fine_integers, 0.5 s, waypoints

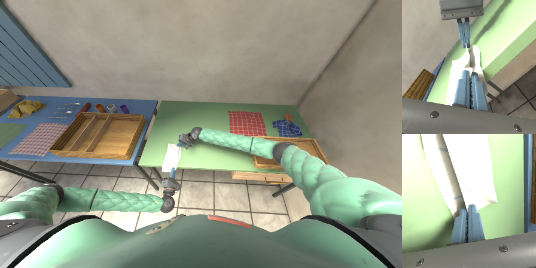R 679 167 823, 3 68 -74, 4 74 68, 2. L 490 184 817, 100 -4 -8, -9 -47 -88, 2. Base. Head 0 52. Camera 137 3 1667, 61 0 -79, 0 -100 0
67892,16665,82301,688,29142,11366,180,49021,18366,81699,-16197,10188,-15398,179,0,0,0,8,9085

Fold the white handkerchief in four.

67879,16690,82317,636,29036,11450,1680,49105,18349,81700,-15881,10427,-15265,1679,-17,20,3,29,9083
